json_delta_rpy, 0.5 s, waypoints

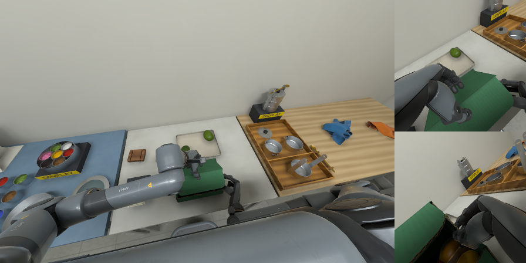R 335 -174 120, 83 47 -31, 50 -87 2, 1, tips 17 36 123, 24 55 125, 6 53 124, -14 43 57. L 349 -58 232, -33 -27 -90, -94 21 28, 47, tips 17 -15 124, 26 -78 125, 6 -78 125, -13 -40 67. Base. Camera 125 -15 771, 62 -11 -77, -17 -98 0

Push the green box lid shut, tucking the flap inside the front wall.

{"right": {"position": {"x": 0.6, "y": 2.2, "z": -0.2}, "rotation": {"roll": 0.1, "pitch": 0.0, "yaw": 0.6}, "grip": 0.07, "thumb": {"thumb_x": 0.0, "thumb_y": -2.2, "thumb_z": 0.1}, "index": {"index_x": 0.2, "index_y": 3.7, "index_z": 0.3}, "middle": {"middle_x": 0.0, "middle_y": 3.3, "middle_z": -0.2}, "ring": {"ring_x": 0.1, "ring_y": 0.1, "ring_z": 0.0}}, "left": {"position": {"x": 0.1, "y": 0.8, "z": -0.1}, "rotation": {"roll": -0.1, "pitch": 0.0, "yaw": 0.0}, "thumb": {"thumb_x": -0.3, "thumb_y": 0.6, "thumb_z": 0.0}, "index": {"index_x": 0.0, "index_y": -0.5, "index_z": 0.3}, "ring": {"ring_x": -0.1, "ring_y": -0.1, "ring_z": -0.5}}}
